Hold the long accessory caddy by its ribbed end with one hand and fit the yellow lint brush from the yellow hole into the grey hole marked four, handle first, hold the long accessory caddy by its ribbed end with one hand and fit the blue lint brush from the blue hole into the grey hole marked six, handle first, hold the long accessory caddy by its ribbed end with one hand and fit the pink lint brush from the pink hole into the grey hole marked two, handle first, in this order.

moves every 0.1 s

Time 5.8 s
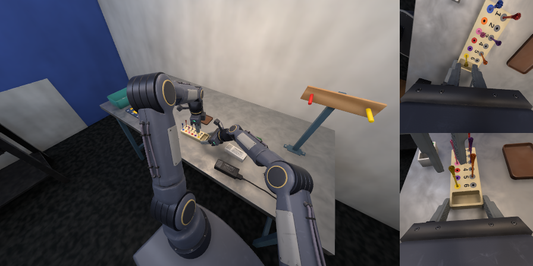C547 R507657386435564541553500585069e562591290 L498639386508600498521500598024e471543322

L500510498
L500513499
L500514499
L500513498
L500511498
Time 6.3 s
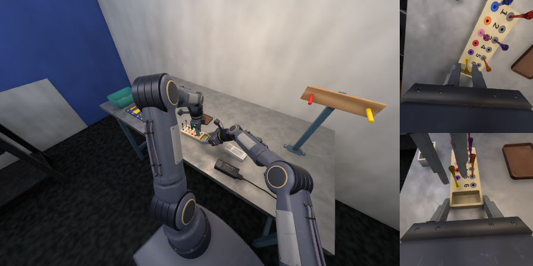C547 R507657386435564541553500585069e562591290 L498646386508600498521500598024e472544324

L500506499
L500501498500501499500
L500499498
L500499499500500500483
L500499499
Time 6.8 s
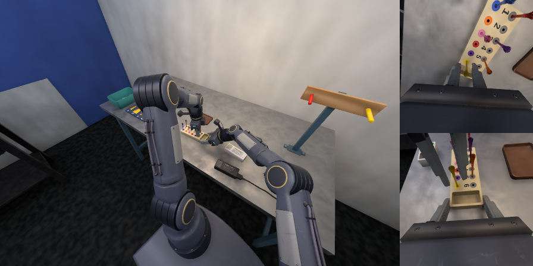C547 R507657386435564541553500585069e562591290 L498648386509600498522500598024e473545325

hold
hold
hold
hold
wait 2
L500492499
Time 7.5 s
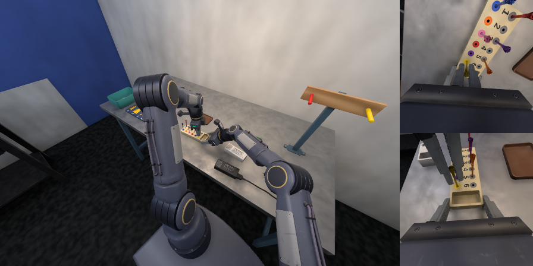C547 R507657386435564541553500585069e562591290 L498647386509600498522500598009e472545325

L500485499
L500480498
L500480499
L498483506
L495487514
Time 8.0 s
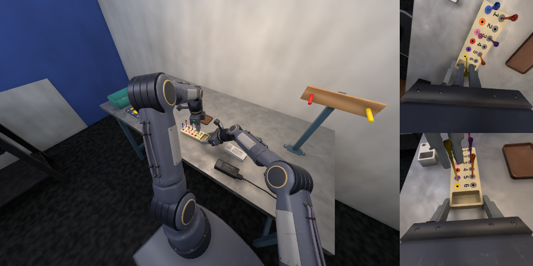C547 R507657386435564541553500585069e562591290 L498638388509600498522500598009e471543322

L491493523
L488498528
L490504524
L494508515
L497508506
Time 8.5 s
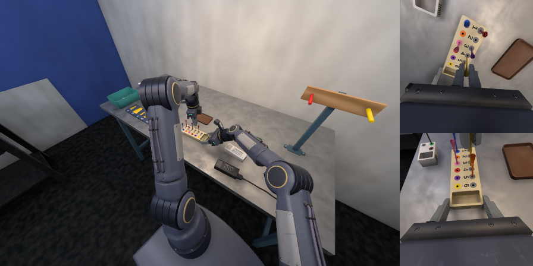C547 R507657386435564541553500585069e562591290 L493640400509600497522501598009e473548330

L500506501
L500503499501500500500
hold
L500499498
hold
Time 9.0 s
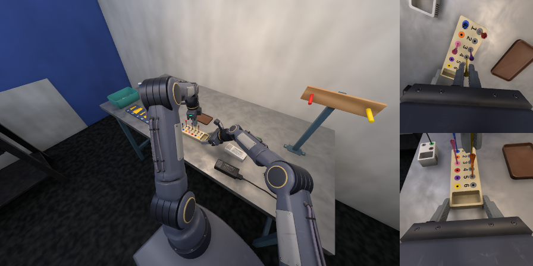C547 R507657386435564541553500585069e562591290 L493641400509600498522500598009e473549331

hold
L500500499
L500502499
L500503498
L500504498
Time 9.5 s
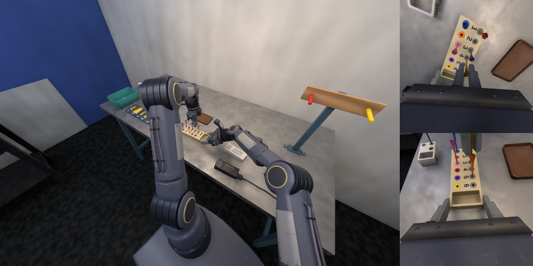C547 R507657386435564541553500585069e562591290 L493643400509600498522500598009e473549332

L500504499
L500504499
L500504498
L500505498
L500504499
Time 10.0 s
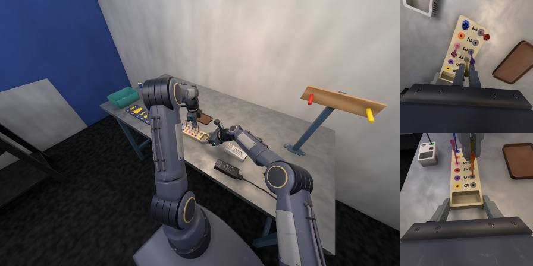C547 R507657386435564541553500585069e562591290 L493646400509600498522500598009e474550333

L500504499
L500504499
L500504498
hold
hold
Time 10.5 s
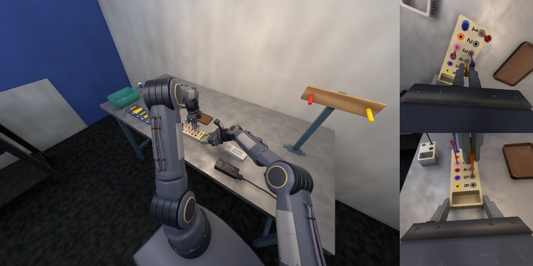C547 R507657386435564541553500585069e562591290 L493648400509600498522500598009e474551333

L500500499500500500510
hold
hold
hold
L500497498
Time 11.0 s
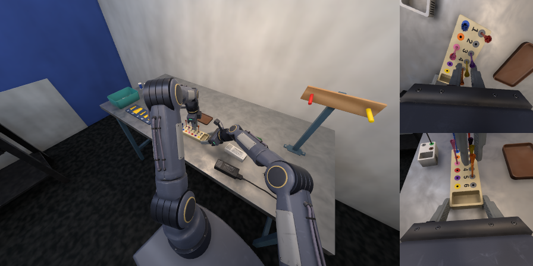C547 R507657386435564541553500585069e562591290 L493648400509600498522500598019e474551334

L500493498
L500488499
L500482499
L498478499
L489478499500500499500
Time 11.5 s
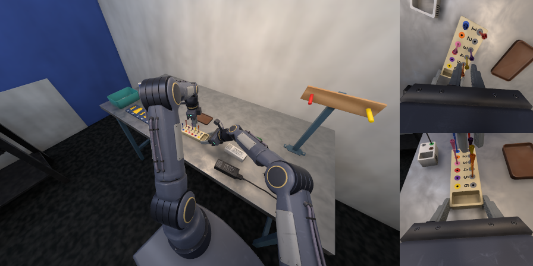C547 R507657386435564541553500585069e562591290 L492640400509600498522500598019e473549331

L478481501499500497503
L465488503499500496500
L458495504499500495500
L465505502499500496500
L477512501499500497500
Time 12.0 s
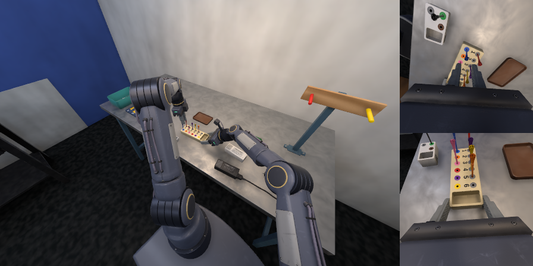C547 R507657386435564541553500585069e562591290 L475638402517599496522500598022e467550331

L489515500
L497513499
L500513498
L500512498
L500511498
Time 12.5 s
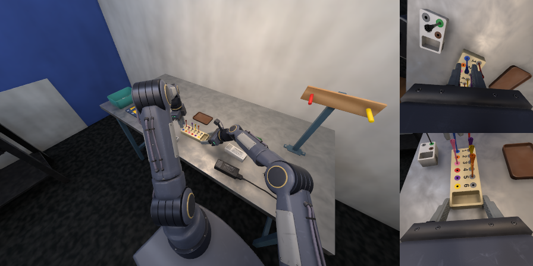C547 R507657386435564541553500585069e562591290 L473645402517598496522500598022e466552334

L500509499
L500505499
hold
hold
L500499498501500500485
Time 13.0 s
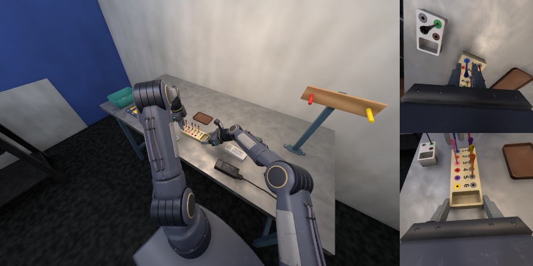C547 R507657386435564541553500585069e562591290 L473648402517598496522500598022e466553335

hold
hold
hold
hold
hold
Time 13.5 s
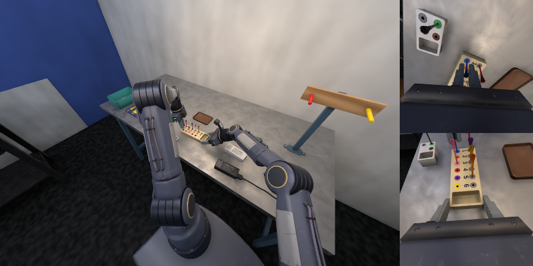C547 R507657386435564541553500585069e562591290 L473648402517598497522500598009e465553334

hold
hold
L500492499
L501485499
L501480499
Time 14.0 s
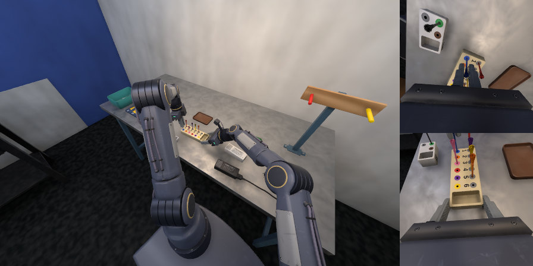C547 R507657386435564541553500585069e562591290 L473644402517598497522500598009e465552333

L502479499
L508482501
L517487501
L526493495
L532497486
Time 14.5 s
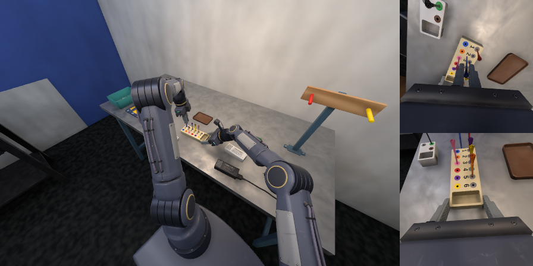C547 R507657386435564541553500585069e562591290 L482637401517598496522500598009e467550331

L534499480
L533499479
L534499482
L535499486
L526503493
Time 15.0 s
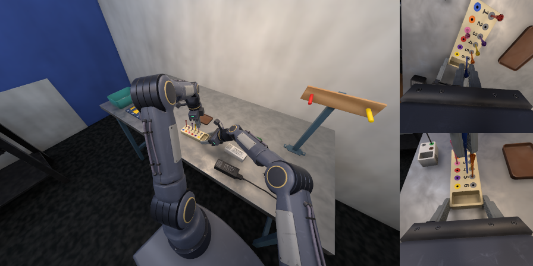C547 R507657386435564541553500585069e562591290 L500637393517598497522500598009e470546326

L518508499
L509509502
L502507500
L500504498
hold
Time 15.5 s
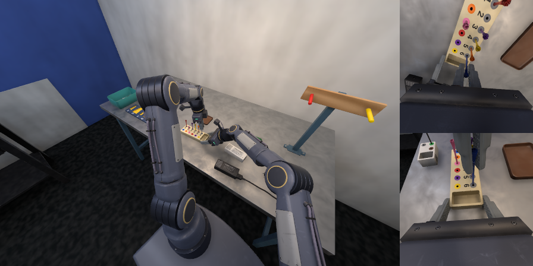C547 R507657386435564541553500585069e562591290 L503642393517598496522500598009e473547329

hold
hold
L500499499
L500501499
L500503499
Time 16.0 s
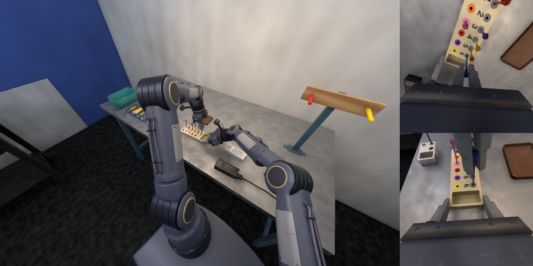C547 R507657386435564541553500585069e562591290 L503642394517598497522500598009e473547329

L500504499
L500504499
L500504499
L500504498
L500504498
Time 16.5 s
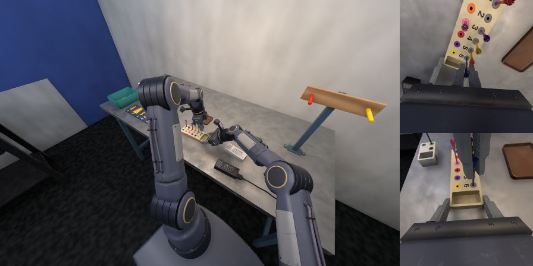C547 R507657386435564541553500585069e562591290 L503645394517598496522500598009e473548330

L500504499
L500504499
L500504498
L500504498
L500503499
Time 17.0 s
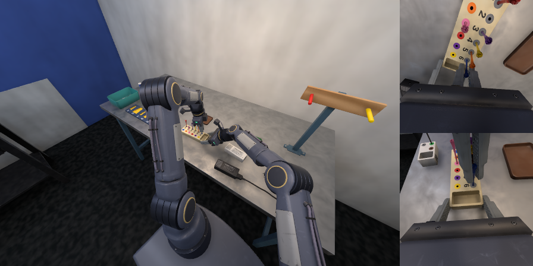C547 R507657386435564541553500585069e562591290 L503648394517598496522500598009e473549331

L500501499
hold
hold
L500500499500500500510
hold
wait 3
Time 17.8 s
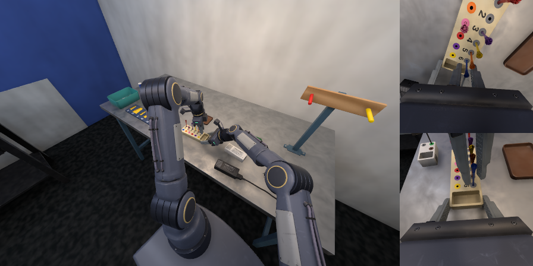C547 R507657386435564541553500585069e562591290 L504648394517598496522500598019e473549331

hold
L500495498
L500490498
L500484499
L500480499
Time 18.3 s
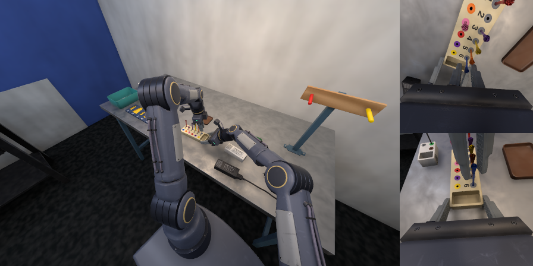C547 R507657386435564541553500585069e562591290 L503643394517598496522500598019e473548330

L494478499
L484478500
L471483502500500500503
L460492503
L459501503
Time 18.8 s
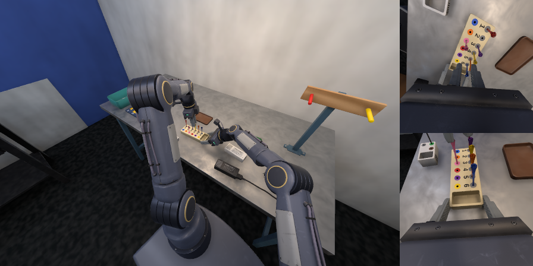C547 R507657386435564541553500585069e562591290 L489636395517598497522500598022e468546326

L471510502
L484514500e502505507
L493514499e504504507
L499513499
L500512499
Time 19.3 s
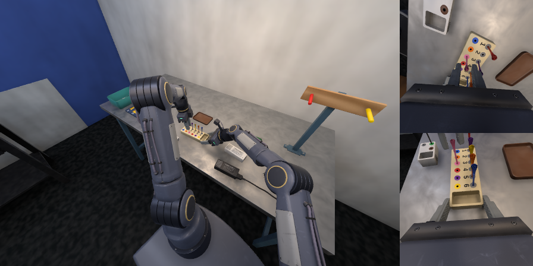C547 R507657386435564541553500585069e562591290 L483643396517598496522500598022e468548328

L500512499
L500510498
L500507498
hold
hold
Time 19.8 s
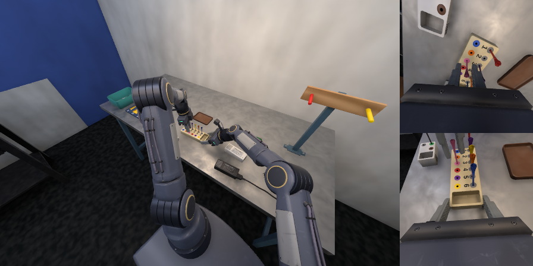C547 R507657386435564541553500585069e562591290 L483648396517598496522500598022e468549330

L500499499500500500485
hold
hold
hold
hold
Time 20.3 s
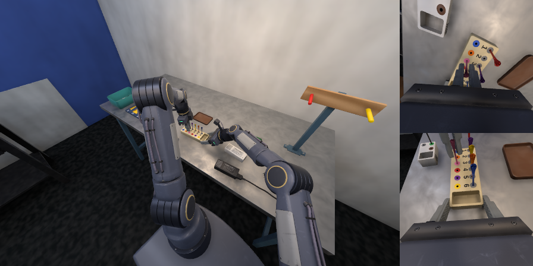C547 R507657386435564541553500585069e562591290 L483648396517598496522500598009e468549330

hold
hold
hold
L500492499
L500484499
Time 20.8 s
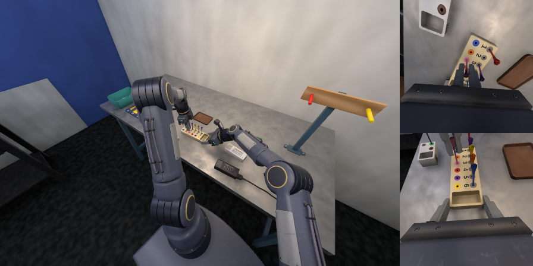C547 R507657386435564541553500585069e562591290 L483646396517598496522500598009e468549330

L501480498
L501480500
L500482511
L500488521
L500498523
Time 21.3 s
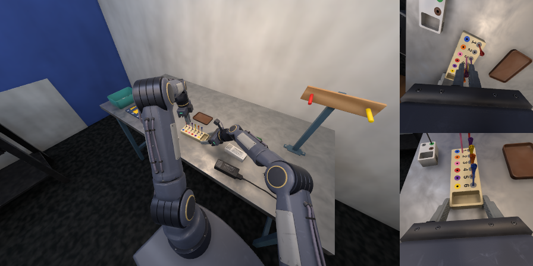C547 R507657386435564541553500585069e562591290 L483638402517598496522500598009e469549331

L500506520
L499509511
L500507503
L500503499
hold
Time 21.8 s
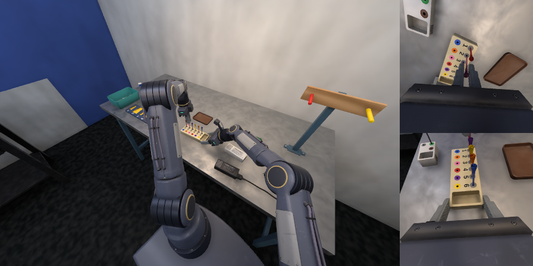C547 R507657386435564541553500585069e562591290 L483641407517598496522500598009e470553336

hold
hold
L500500499
L500501499
L500503499
